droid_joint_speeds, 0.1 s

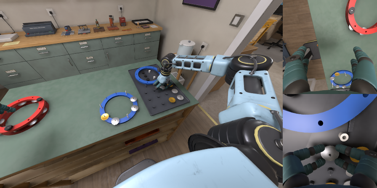R joints 102 66 -116 91 -86 74 -61, 488 -382 1, 0 0 -100, -8 -100 0, 21, tips 19 -18 109, 19 19 109, -19 19 109, -19 -18 109. L joints 125 70 -107 104 -75 102 22, 436 342 199, 0 0 -100, 98 -21 0, 112, tips 19 66 131, 19 -66 131, -19 -66 131, -19 66 131. Torso joints 679. Base. Head -26 49. Camera 123 -34 496, 59 -29 -76, -44 -90 0

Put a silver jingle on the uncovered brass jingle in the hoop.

[0.00, 0.00, 0.00, 0.00, 0.00, 0.00, 0.00, 0.84, 0.000, 0.010, -0.004, 0.000, -0.015, -0.005, 0.000, -0.015, -0.005, 0.000, 0.015, -0.005, 0.00, 0.00, 0.00, 0.00, 0.00, 0.00, 0.00, 0.00, 0.000, 0.000, 0.000, 0.000, 0.000, 0.000, 0.000, 0.000, 0.000, 0.000, 0.000, 0.000, 0.000, 0.000, 0.000, 0.00, 0.00, 0.00]
